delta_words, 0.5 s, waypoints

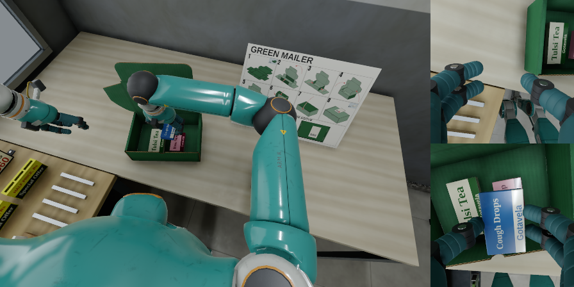R -151 580 367, 3 99 17, 99 0 -17, 40, tips 0 -27 145, 12 29 147, -12 31 146. L -405 506 323, 18 95 26, 98 -18 -4, 39, tips 0 29 145, 12 -28 147, -12 -28 147. Base. Camera 706, 1 88 47, 100 -1 0

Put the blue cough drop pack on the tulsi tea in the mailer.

R left 61 down 62 away 7 tipaway 1 ccw 9 close 14t500508498i500489497m500497499 L right 0 tipaway 0 open 1t500500500i500500499m500500500 B500500500
